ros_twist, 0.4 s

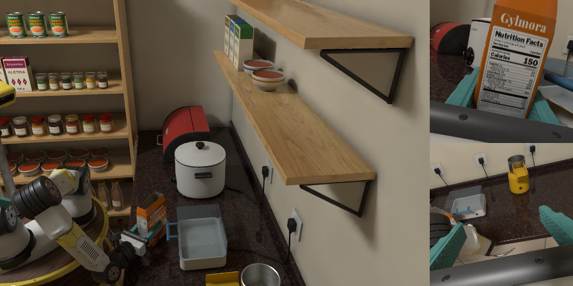R 421 -236 1332, 61 65 -45, 73 -68 1, 110. L 429 260 985, -16 98 9, 99 16 0, 56. Camera 1263 -466 1917, -52 71 -47, 80 60 2

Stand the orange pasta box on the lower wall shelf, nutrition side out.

right_twist: {linear: {x: 0.000, y: 0.000, z: 0.000}, angular: {x: 0.00, y: 0.00, z: 0.00}}
right_gripper: {position: 0.110}
left_twist: {linear: {x: -0.006, y: -0.009, z: 0.047}, angular: {x: 0.00, y: 0.00, z: 0.00}}
left_gripper: {position: 0.052}
